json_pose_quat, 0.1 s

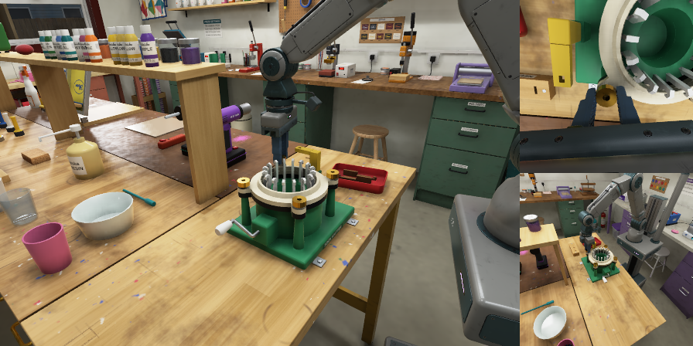R 579 -20 1002, 0 0 -100, 5 100 0, 26. Camera 316 643 1312, 39 -80 -44, -91 -42 -4
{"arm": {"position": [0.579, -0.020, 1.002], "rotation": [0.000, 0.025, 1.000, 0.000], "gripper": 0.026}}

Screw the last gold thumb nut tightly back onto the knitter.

{"arm": {"position": [0.579, -0.020, 1.001], "rotation": [0.000, 0.291, 0.957, 0.000], "gripper": 0.000}}
